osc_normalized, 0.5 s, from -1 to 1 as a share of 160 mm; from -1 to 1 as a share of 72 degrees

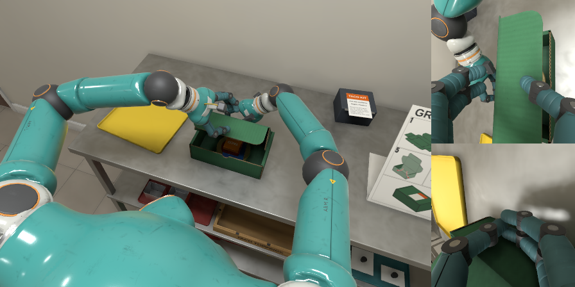R 609 46 901, 2 67 -74, 3 -74 -67, 0, tips 0 -3 145, 12 5 146, -12 5 146. L 469 5 1073, 50 -50 -71, -81 1 -58, 40, tips 0 29 145, 12 -28 146, -12 -28 147. Base. Camera -40 -137 1633, 58 21 -79, 34 -94 0

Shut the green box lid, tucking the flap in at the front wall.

[0.000, 0.000, 0.000, 0.000, 0.000, 0.000, 1.00, 0.000, 0.000, 0.000, 0.000, 0.000, 0.000, 0.000, 0.000, 0.000, 0.086, -0.003, -0.298, 0.001, 0.002, -0.004, 0.36, 0.000, 0.000, 0.000, 0.000, 0.000, 0.000, 0.000, 0.000, 0.000, 0.000, 0.000, 0.000]
